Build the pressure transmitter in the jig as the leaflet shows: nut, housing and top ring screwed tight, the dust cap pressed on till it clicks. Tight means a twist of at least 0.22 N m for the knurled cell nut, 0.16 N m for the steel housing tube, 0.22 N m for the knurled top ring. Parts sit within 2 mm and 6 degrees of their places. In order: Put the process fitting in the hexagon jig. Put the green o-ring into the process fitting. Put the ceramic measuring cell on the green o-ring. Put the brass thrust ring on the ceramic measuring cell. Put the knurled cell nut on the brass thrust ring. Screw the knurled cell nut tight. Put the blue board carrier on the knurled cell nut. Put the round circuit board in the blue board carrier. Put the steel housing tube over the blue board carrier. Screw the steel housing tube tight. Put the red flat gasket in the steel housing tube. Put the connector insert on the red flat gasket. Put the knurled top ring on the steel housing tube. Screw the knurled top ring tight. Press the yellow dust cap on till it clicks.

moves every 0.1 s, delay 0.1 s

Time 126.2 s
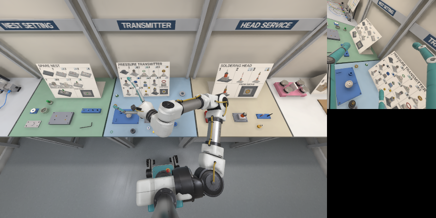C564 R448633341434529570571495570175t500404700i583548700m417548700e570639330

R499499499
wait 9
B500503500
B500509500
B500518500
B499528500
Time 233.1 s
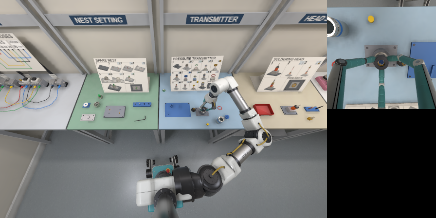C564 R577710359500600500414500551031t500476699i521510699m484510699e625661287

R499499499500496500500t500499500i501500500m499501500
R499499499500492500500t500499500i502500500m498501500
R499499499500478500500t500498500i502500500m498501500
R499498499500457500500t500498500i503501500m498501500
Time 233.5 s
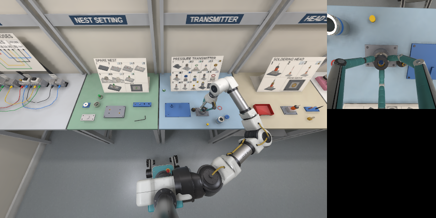C564 R578710359500600500410500543037t500474699i523511700m481512699e625661287

R499498498500438500500t500495500i504503500m492504500
R499498498500428500500t500496500i503503500m493503500e501496499
R499498499500424500500t500499500i501503500
R499498499500422500500
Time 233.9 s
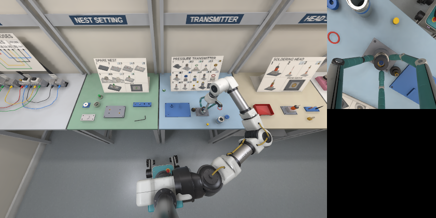C564 R578710359500600500404500471048t500469699i526514700m474515700e625660287

R499498499500422500500
R499498499501422500500
R499498499501422500500
R499498499500421500500
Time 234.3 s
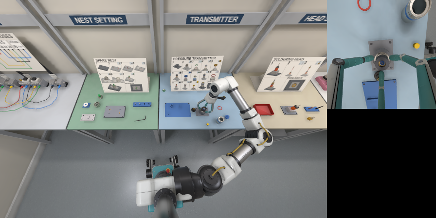C564 R578710359500600500462500408047t500470699i526515700m474515700e626660287

R499499498500434499500
R499499499500458500500t500499500
hold
hold
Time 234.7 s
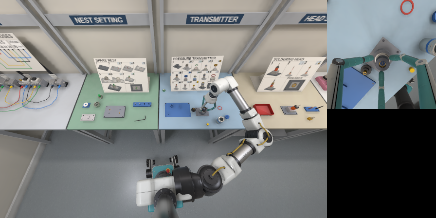C564 R578710359500600500518500402048t500469699i526515700m474515700e626660287

hold
hold
R499498498500501499500t500502500i497498500m502499500
R499498498500503499500t500504500i495497500m504498500
R499499498500507500500t500504500i495497500m504498500
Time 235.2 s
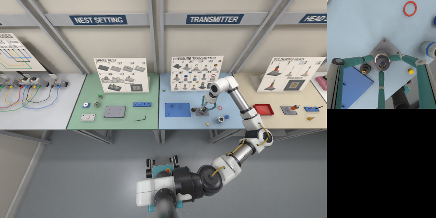C564 R578710359500600500519500402045t500470699i525514700m475514699e626660287

R499499498501512500500t500504500i495497500m504498500
R499499499501518500500t500504500i499499499m504498500
R499499499500521500500t500504500m504497500
R499500499500523500500t500504500m504497500
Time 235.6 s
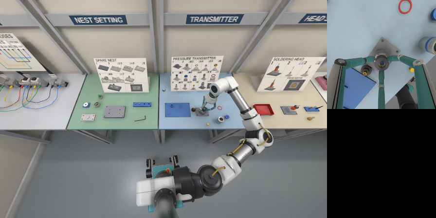C564 R578710359500600500505500400036t500476699i522512700m480512700e626660287

R499500499500524500500t500504500i499501500m499500500
R499499499500525500500t500502499i495498499m504497498e501498499
R499499499500525500500t500507498i488494497m511493496
R500499498500524500500t500510496i485492495m515492495
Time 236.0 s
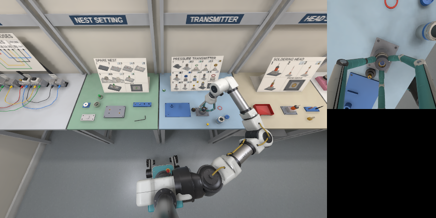C564 R578710359500600500481500402034t500478700i523512700m481511699e626660287

R499498498500524500500m513492496
R499498498500524500500t500512497i483494495m514490495
R499498498500525500500t500513497i481495495m515487495
R499498498500525500500t500514496i478496494m515485494
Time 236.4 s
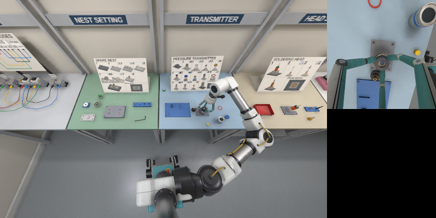C564 R578710358500600500452500412032t500478699i523507699m484513699e626659287

R499498498500524500500i477498494m514483494
R499498498500519500500i476501494m512481494
R499498499500498500500i476503494m511479493
Rt500515496i476505495m512477493
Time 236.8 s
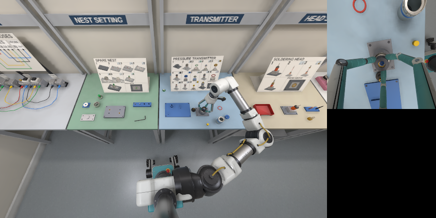C564 R578710358500600500433500426031t500478699i522504699m485515699e626660287

Ri476506495m511476493
hold
Rt500514496i476505494m513476492
hold
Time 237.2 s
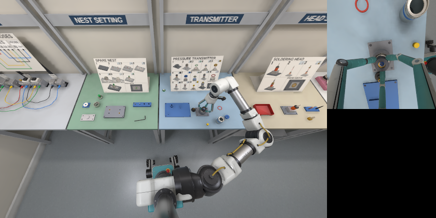C564 R578710358500600500440500420031t500479698i521507699m482513700e625660287

R496498499501506500500
R496498499501513500500
R496498499500518500500
R496499499500520500500i480498494
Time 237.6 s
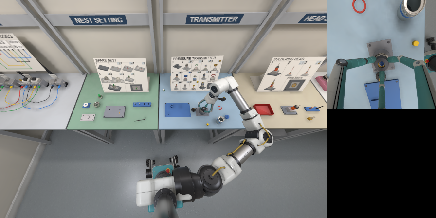C564 R577710359500600500432500427031t500478699i515518699m480505699e625660287

R498499499500521500500i486487495m516488494
R498498497500521500500i492481496m515500497
R499498497500516500500i492480495m516502496
Ri490479494m515501496
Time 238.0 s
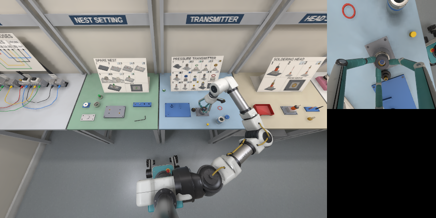C564 R577710359500600501417500444029t500478699i517517699m483502698e626660287

R500499497
Ri487479493m512500497
Ri487478493m512501497
Ri487477493
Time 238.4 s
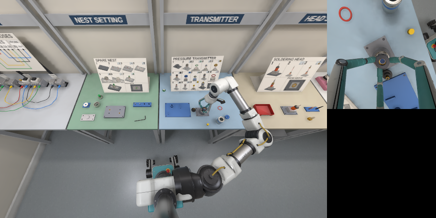C564 R577710359500600501415500447029t500478699i520516699m486504697e626660287

Ri486476493m511501498
R500500497500501500500i487476493m512502498
R500500497500505500500
R500500497500509500500m511502497
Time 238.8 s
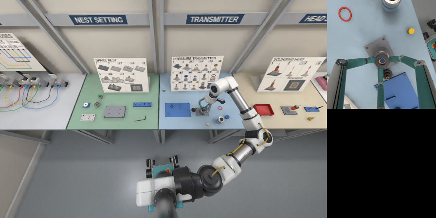C564 R577710359500600501414500449029t500478699i522514700m487506698e626660287

R501500497499512500500
R501500497499511500500
Rm508500498
hold
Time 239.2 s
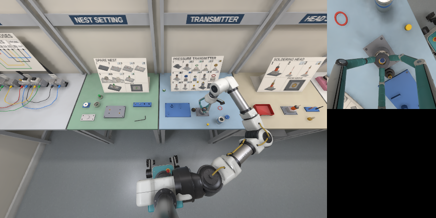C564 R577710359499600501409500459029t500478699i524513700m489508697e626660287

hold
Ri482479492m506499499
hold
R500500496500500499500
R500500496500504499500
R500500496500508499500i482480492m505500499
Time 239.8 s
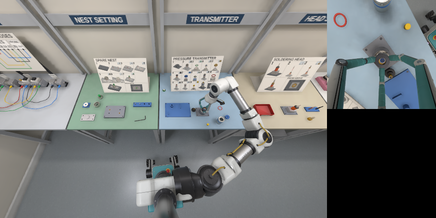C564 R577710359499600501408500460030t500478699i524513700m488508698e626660287

R500500496499511500500
R500500496499512500500
R500500496499509500500t501516495i481481492m503498499
hold
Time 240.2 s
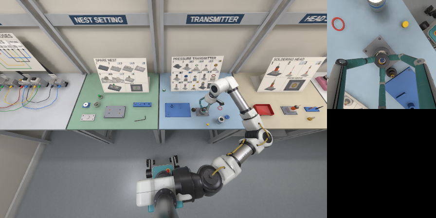C564 R577710359500600501405500470030t500477699i525511700m489509698e626660287

hold
Rt501516496i480483492m504496499
hold
hold
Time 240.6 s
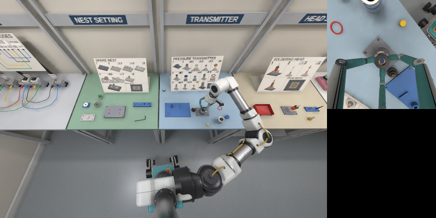C564 R577710359500600501403500474031t500477699i524511699m487510699e626660287

R499499497500504500500
R499499497500508500500
R499500497500511500500t501516495m504495498
R499500497499512500500
R499500497499509499500t501516495i479484491m504493498
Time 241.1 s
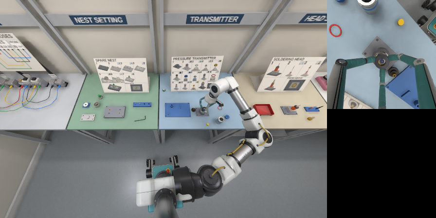C564 R577710359499600501402500483031t500477699i524510699m487511699e626660287

hold
Rt501516495i480485492m504492498
hold
R499499498500500500500
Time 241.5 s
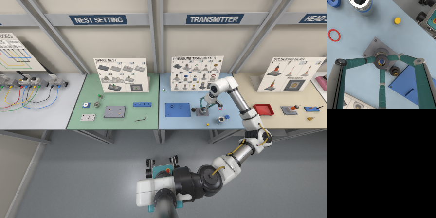C564 R577710359500600501401500489031t500477699i524509699m486511699e625660287

hold
R499499498500502500500t501517495m504491498
R499499498500506500500
R499499498500510500500t501516495i480486492m503490498
R499499497500512500500
R498499497499511500500t501516496m506494498
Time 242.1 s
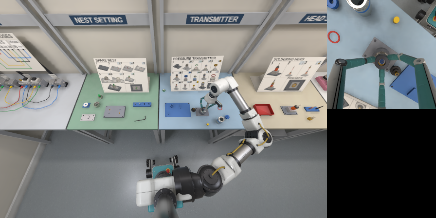C564 R577710359500600501400500494031t500477698i524509699m484508699e626660287

hold
R498499498500504500500t501516496i479487492m510494497
hold
hold
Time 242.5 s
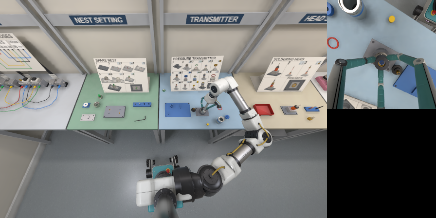C564 R577710358500600500400500504031t500477698i523508698m482508699e625661287

hold
R498498499500499500500t501512497i484491495m508495498
R498498499500498500500t500504499i494497498m503498499
R498498499500494500500t500499500i501500500m499500500
R498499499500487500500t500499500i501500500m499501500
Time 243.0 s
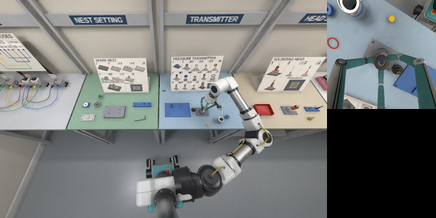C564 R577710359500600501400500503033t500477699i524509699m482509700e625661287

R498499498500468500500t500499500i501501500m498501500
R499498498500447500500t500499500i502501500m498502500
R499498499500432500500t500496500i504503500m495504500
R499498499500425499500t500495500i502504500m493505499e501496499
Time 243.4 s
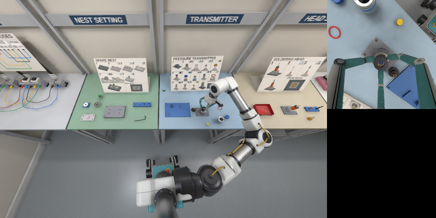C564 R577710358500600501404500474038t500474699i525510699m479510700e625661287

R499498499500423499500m495504500
R499498499500422499500t500499501i499503501
R499498499500422500500
R499498499500422500500
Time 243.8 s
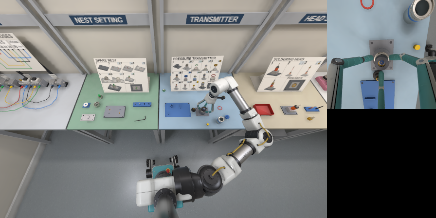C564 R577710359500600500467500406048t500469700i527514699m473515700e626660287

R499498499500422500500
R499498499500425500500
R499498499500446500500
R499499499500469500500
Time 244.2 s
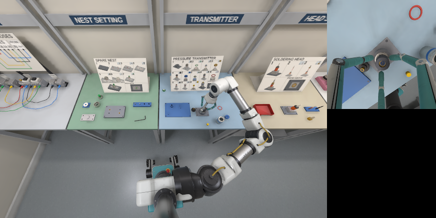C564 R577710359500600500549500413048t500469700i526515700m473515700e626660287

hold
hold
hold
hold
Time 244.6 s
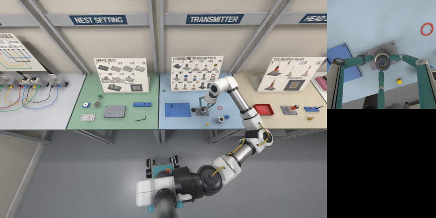C564 R577710359500600500564500423048t500469700i526515700m473515700e626660287

hold
R500498498501502500500t500506500i495498500m505498500
R501498498501503500500
R501498498500508500500t500506500i495497500m505497500
R500499499500513500500t500506500i495497500m505497500
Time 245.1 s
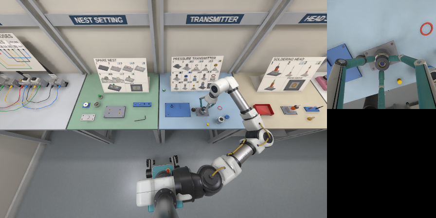C564 R578710358500600501562501422038t500475700i522513700m478513700e626659287

R499499499500518500500t500506500i495497500m505497500
R499500499500521500500t500502499i498499499m501499499
R499500498500523500500t500506498i491495497m508494497
R499500499500524500500t500512496i483491494m515490494
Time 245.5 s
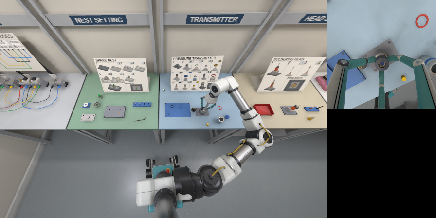C564 R578710358500600500543500410033t500478700i522511700m480512699e626660287

R499499499500524500500t500516495i477490492m520488493
R499499499500524500500i477492492m518488493
R499499499500525500500i475494492m516486493e501497499
R500499498500524500500i475497493m514484494
